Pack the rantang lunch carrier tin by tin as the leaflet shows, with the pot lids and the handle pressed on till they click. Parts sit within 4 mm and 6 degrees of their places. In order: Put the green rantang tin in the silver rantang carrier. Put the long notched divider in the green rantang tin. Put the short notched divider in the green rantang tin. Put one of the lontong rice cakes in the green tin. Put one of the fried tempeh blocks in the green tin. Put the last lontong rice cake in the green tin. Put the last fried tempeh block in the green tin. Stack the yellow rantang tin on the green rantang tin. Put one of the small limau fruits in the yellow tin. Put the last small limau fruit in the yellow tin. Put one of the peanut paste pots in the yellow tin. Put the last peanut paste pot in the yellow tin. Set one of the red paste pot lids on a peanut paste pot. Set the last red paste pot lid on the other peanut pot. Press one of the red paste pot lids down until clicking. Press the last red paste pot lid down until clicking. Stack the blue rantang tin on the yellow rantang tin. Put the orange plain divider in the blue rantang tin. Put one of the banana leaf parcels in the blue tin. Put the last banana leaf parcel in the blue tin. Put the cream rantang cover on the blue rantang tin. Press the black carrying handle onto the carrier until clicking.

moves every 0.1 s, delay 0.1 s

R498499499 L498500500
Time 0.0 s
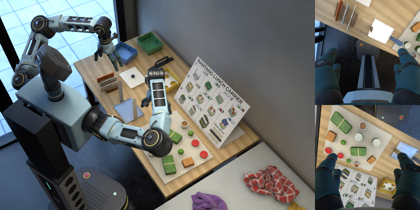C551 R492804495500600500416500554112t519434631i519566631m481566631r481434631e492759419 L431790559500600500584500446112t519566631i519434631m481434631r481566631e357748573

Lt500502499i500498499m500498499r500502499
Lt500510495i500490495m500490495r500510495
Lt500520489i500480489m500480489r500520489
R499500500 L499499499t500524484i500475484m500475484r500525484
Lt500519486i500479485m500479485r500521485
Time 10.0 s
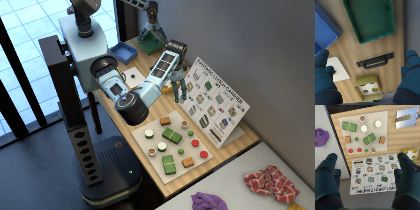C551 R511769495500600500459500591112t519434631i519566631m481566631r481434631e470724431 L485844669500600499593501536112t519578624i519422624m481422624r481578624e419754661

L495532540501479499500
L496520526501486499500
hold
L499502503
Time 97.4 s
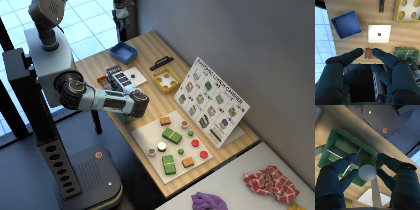C551 R439853547500600500407500536036t519474631i519526631m481526631r481474631e470779480 L444792631500600500556500417014t519515631i519485631m481485631r481515631e368742643

R500514499
R500519499
R500519499
R499517499
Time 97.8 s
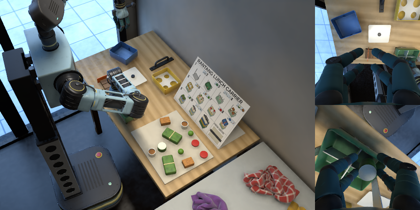C551 R439859547500600500407500536036t519474631i519526631m481526631r481474631e469781480 L444792631500600500556500417014t519515631i519485631m481485631r481515631e368742643

R499514499r500507499
hold
hold
hold
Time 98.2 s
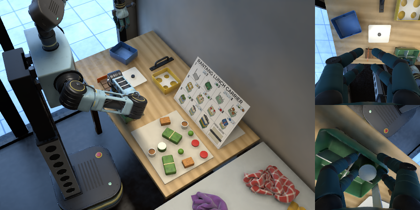C551 R439862547500600500407500536036t519474631i519526631m481526631r481474631e468783480 L444792631500600500556500417014t519515631i519485631m481485631r481515631e368742643

R499500498
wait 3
Rt500495500i500505500m500499499r500502499
Rm500500499r500501499
Rm500501499r500500499
Rm500501499r500499499
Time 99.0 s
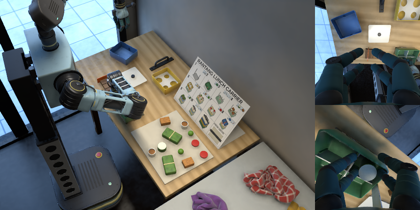C551 R439862547500600500407500536043t519470631i519529631m481528631r481473631e468783480 L444792631500600500556500417014t519515631i519485631m481485631r481515631e368742643

Rm500501500r500499500
Rm500501500r500498500
Rm500502501r500497501
Rm500502501
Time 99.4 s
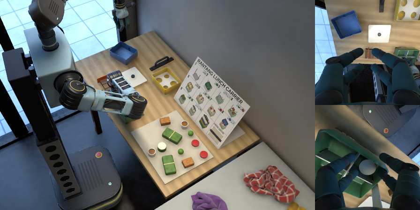C551 R439862547500600500407500536045t519469631i519530631m481529630r481471631e468783480 L444792631500600500556500417014t519515631i519485631m481485631r481515631e368742643

hold
Rm500501500r500498500
Rm500501500r500499500
hold
R500493498
R499481496e506489497
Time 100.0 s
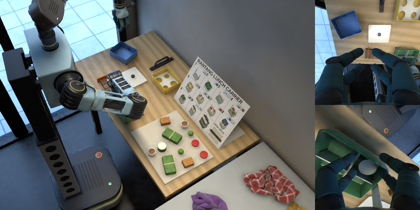C551 R439862547500600500407500536045t519469631i519530631m481531631r481469631e468782480 L444792631500600500556500417014t519515631i519485631m481485631r481515631e368742643

R499472485500504500500
R498470467500508500500
R502476449500512500500
R510485438500515500500
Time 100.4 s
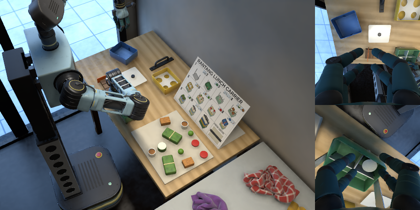C551 R439853538500600501410500543045t519469631i519530631m481531631r481469631e471778471 L444792631500600500556500417014t519515631i519485631m481485631r481515631e368742643

R523494435500515500500e502484434
R535500439499515500500e498480434
R546503445499514500500
R552504450499513500500
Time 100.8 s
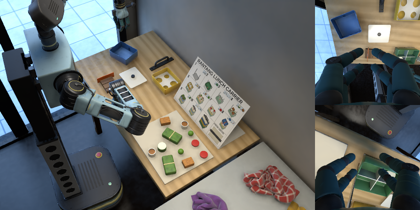C551 R449852518500600501418499558045t519469631i519530631m481531631r481469631e471772449 L444792631500600500556500417014t519515631i519485631m481485631r481515631e368742643

R555504453499513500500
R556505454499512500500
R557505455499512499500
R557505456500512499500
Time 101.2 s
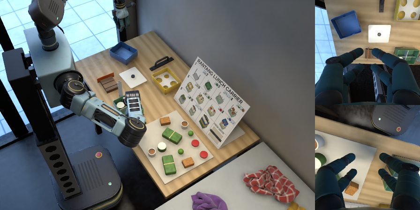C551 R469853502499600500428499569045t519469631i519530631m481531631r481469631e466766433 L444792631500600500556500417014t519515631i519485631m481485631r481515631e368742643

R557505456500512499500e490486479
R557505456500512499500
R558505456500512499500
R558504457499512499500
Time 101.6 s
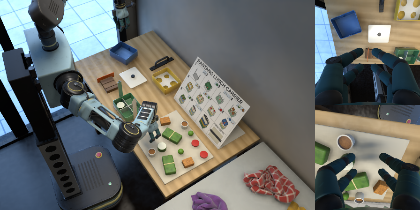C551 R488855488500600501438499579045t519469631i519530631m481531631r481469631e463762426 L444792631500600500556500417014t519515631i519485631m481485631r481515631e368742643

R557504457499512499500
R557504457499512499500
R557505457500512499500
R557505457500512499500
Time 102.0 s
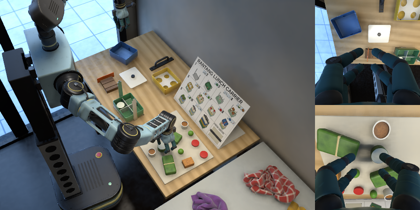C551 R508857473500600500450500587045t519469631i519530631m481531631r481469631e463762426 L444792631500600500556500417014t519515631i519485631m481485631r481515631e368742643

R554505460500511499500
R548504464499510499500
R536502473499508499500
R519501485
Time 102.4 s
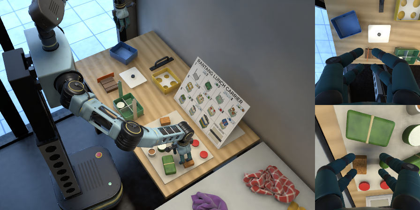C551 R526859460499600501461499592045t519469631i519530631m481531631r481469631e466765432 L444792630500600500556500417014t519515631i519485631m481485631r481515631e368742643

hold
R500500499
hold
hold
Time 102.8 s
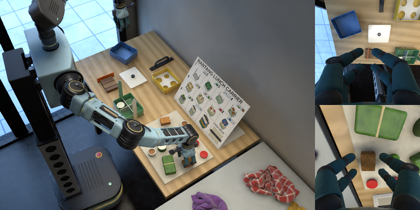C551 R528859458500600500463500593045t519469631i519530631m481531631r481469631e466765433 L444791631500600500556500417014t519515631i519485631m481485631r481515631e368742643

hold
hold
R498499501
R498499502
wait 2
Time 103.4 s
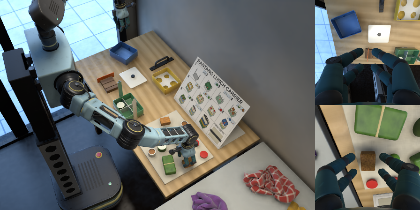C551 R528859459500600500463500593045t519469631i519530631m481531631r481469631e466765433 L444792630500600500556500417014t519515631i519485631m481485631r481515631e368742643

hold
R499507500t500495500i500506500m500505500r500495500
R498515500
R498520499
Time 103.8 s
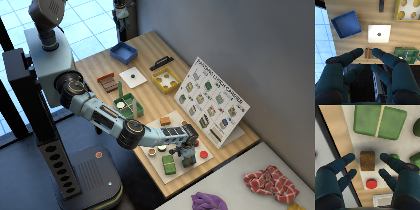C551 R528861459500600500462500593052t519466631i519534631m481534631r481467631e466767434 L444792631500600500556500417014t519515631i519485631m481485631r481515631e368742643

R498520499
R499517500
R499513500
R499508500
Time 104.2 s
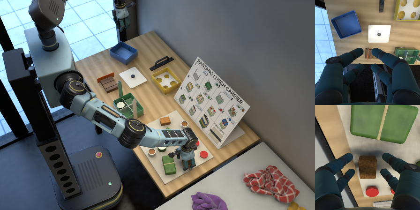C551 R528867459500600500463500593055t519465631i519536631m481536631r481465631e467770437 L444792631500600500556500417014t519515631i519485631m481485631r481515631e368742643

hold
hold
hold
Rt500506500i500494500m500494500r500506500
Rt500502500i500497500m500497500r500503500
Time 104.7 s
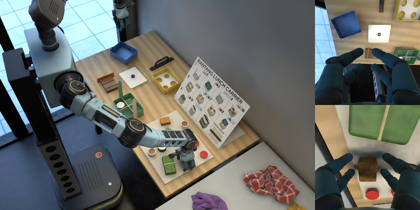C551 R528868459500600500463500593054t519465631i519536631m481535631r481465631e467771437 L444792631500600500556500417014t519515631i519485631m481485631r481515631e368742643

Rt500505500i500492500m500492499r500508499
Rt500505500i500495500m500495500r500505500
Ri500495500m500495500r500505500
Rt500505500i500495500m500496500r500504500
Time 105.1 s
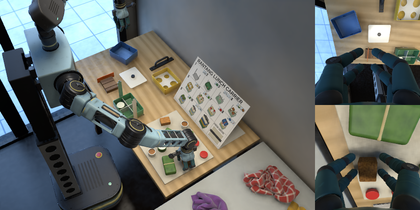C551 R528868459500600500463500593041t519472631i519529631m481528631r481472631e467771437 L444792631500600500556500417014t519515631i519485631m481485631r481515631e368742643

Rt500502500m500497500r500504500
Rt500505499i500492498m500492498r500508498
Rt500507498i500488497m500487497r500513497
Rt500507498i500489497m500487497
